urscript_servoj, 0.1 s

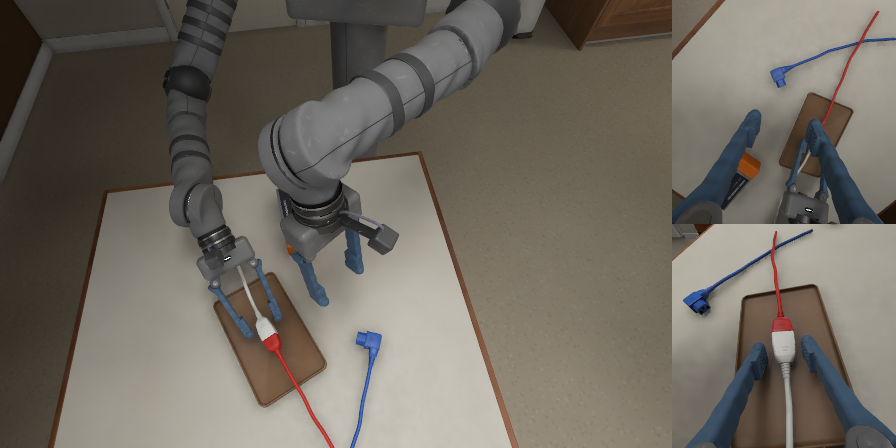R joints 44 20 -43 68 -135 50 -34, 753 -79 28, 59 53 -60, 67 -74 0, 44. L joints 95 2 -93 41 -130 109 59, 719 68 210, 14 12 -98, 81 -58 4, 59. Camera 952 126 763, -51 -12 -85, -17 98 -3
servoj([0.7660, 0.3548, -0.7438, 1.1953, -2.3627, 0.8747, -0.5998]) # right
rq_move(164) # right
servoj([1.6528, 0.0355, -1.6313, 0.7206, -2.2715, 1.8993, 1.0252]) # left
rq_move(133) # left

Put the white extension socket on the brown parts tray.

rq_move(153) # right
